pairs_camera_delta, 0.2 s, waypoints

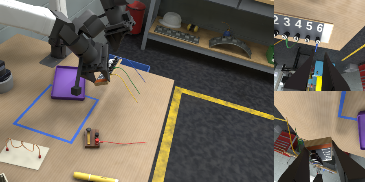R -120 -37 895, 34 39 86, -94 12 31, 49. L -78 -162 976, 33 80 50, 21 -58 79, 22. Camera 654, 18 -78 -60

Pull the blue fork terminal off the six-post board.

R: position x=+0 y=+0 z=+0 grip=-10 | L: position x=+1 y=+3 z=+1 rotation rx=-0.2 ry=+0.1 rz=-0.2
